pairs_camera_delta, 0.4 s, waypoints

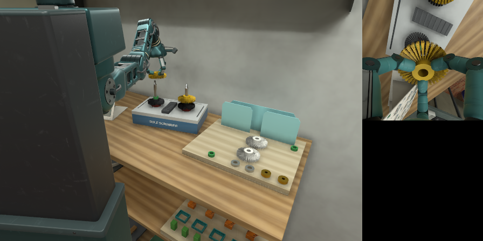R -121 -235 1144, 0 90 44, -46 39 -80, 30, tips 0 -22 135, 21 12 135, -21 12 136. Base. Camera 1366, 0 -89 -45

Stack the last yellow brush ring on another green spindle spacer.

position x=-17 y=+2 z=+19 rotation rx=+0.4 ry=-3.0 rz=-1.3 grip=-15 thumb thumb_x=+0 thumb_y=+5 thumb_z=-3 index index_x=-9 index_y=-5 index_z=-5 middle middle_x=+10 middle_y=-6 middle_z=-6 | base forward=+0 left=+0 turn_left=+0.0
